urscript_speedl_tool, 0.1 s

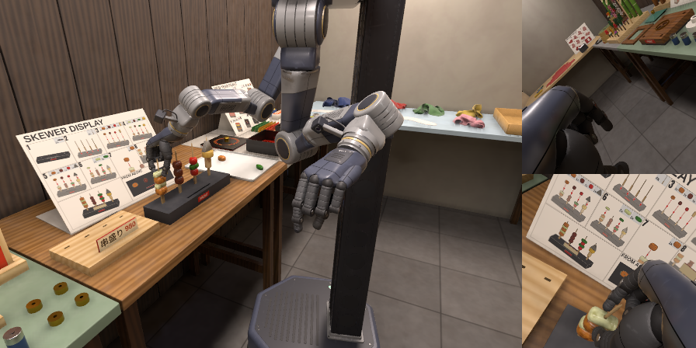R -302 354 864, -8 98 -16, -89 0 46, 11, tips 16 29 124, 16 65 126, 7 44 66, -10 42 59, -22 41 53. L 79 285 460, -24 94 -25, 66 34 67, 25, tips 15 -19 124, 15 -75 126, 6 -44 74, -10 -41 66, -21 -39 59. Base. Camera 497, 0 39 92, 100 1 0

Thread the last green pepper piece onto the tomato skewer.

speedl(in_tool([0.000, 0.000, 0.000, 0.00, 0.00, 0.00]), a=5) # right
rq_move(213) # right
set_thumb([0.000, 0.000, 0.000]) # right
set_index([0.000, 0.000, 0.000]) # right
set_middle([0.000, -0.005, 0.015]) # right
set_ring([0.000, -0.010, 0.008]) # right
set_little([0.000, -0.005, 0.010]) # right
speedl(in_tool([0.000, 0.000, 0.000, 0.00, 0.00, 0.00]), a=5) # left
rq_move(186) # left
set_thumb([0.000, 0.000, 0.000]) # left
set_index([0.000, 0.000, 0.000]) # left
set_middle([0.000, 0.000, 0.000]) # left
set_ring([0.000, 0.000, 0.000]) # left
set_little([0.000, 0.000, 0.000]) # left
set_base([0.000, 0.000, 0.00])
